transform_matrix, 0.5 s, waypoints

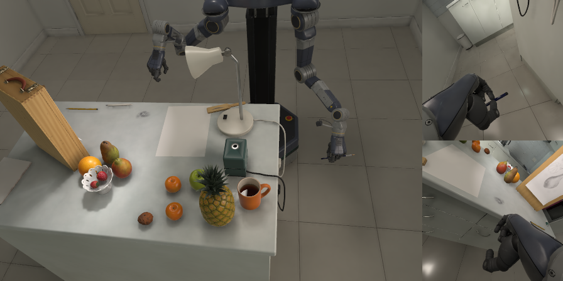R 316 -469 940, 0 0 -100, 97 -26 0, 27, tips 16 18 107, 16 76 108, 6 43 74, -10 40 66, -21 39 60. L 483 368 542, 5 -18 -98, -99 -15 -3, 0, tips 18 -36 106, 19 -52 108, 7 -45 63, -10 -43 56, -22 -42 51. Camera 1545 95 1955, -62 -19 -76, -15 98 -13
right matrix: 0.257 0.966 0.001 0.316 0.966 -0.257 -0.002 -0.469 -0.002 0.001 -1.000 0.940; gripper: 0.027; thumb: 0.016 0.018 0.107; index: 0.016 0.076 0.108; middle: 0.006 0.043 0.074; ring: -0.010 0.040 0.066; little: -0.021 0.039 0.060
left matrix: 0.140 -0.989 0.052 0.483 -0.973 -0.148 -0.178 0.368 0.184 -0.026 -0.983 0.542; gripper: 0.000; thumb: 0.018 -0.036 0.106; index: 0.019 -0.052 0.108; middle: 0.007 -0.045 0.063; ring: -0.010 -0.043 0.056; little: -0.022 -0.042 0.051

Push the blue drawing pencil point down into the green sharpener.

right matrix: 0.258 0.966 0.001 0.316 0.966 -0.258 -0.001 -0.470 -0.001 0.001 -1.000 0.940; index: 0.016 0.075 0.108
left matrix: 0.105 -0.935 0.338 0.512 -0.930 -0.213 -0.301 0.315 0.353 -0.282 -0.892 0.639; thumb: 0.018 -0.044 0.102; index: 0.021 -0.044 0.102; ring: -0.011 -0.043 0.056
